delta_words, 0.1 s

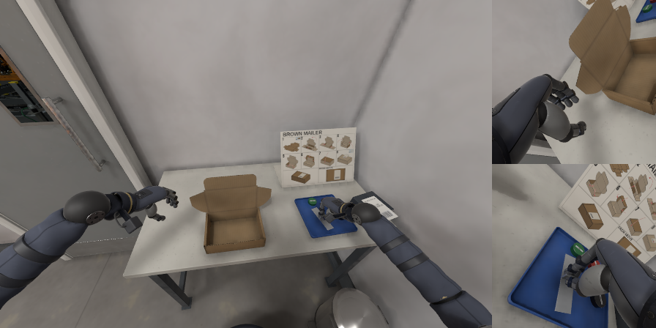R 333 626 406, -1 100 9, -16 -9 98, 0, tips 14 38 125, 24 51 126, 6 54 125, -10 40 59, -21 40 54. L -261 471 324, 8 99 15, -46 17 -87, 36, tips 15 -21 124, 21 -72 125, 4 -72 125, -12 -73 121, -27 -75 109. Base. Camera 1456, 0 64 77, 100 0 0

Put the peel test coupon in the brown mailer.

R left 29 up 34 near 6 tipaway 0t503516495i498494498m500494497r500501498l500501499 L right 0 open 1t500500500i500500500m500500499l500500500 B500500500
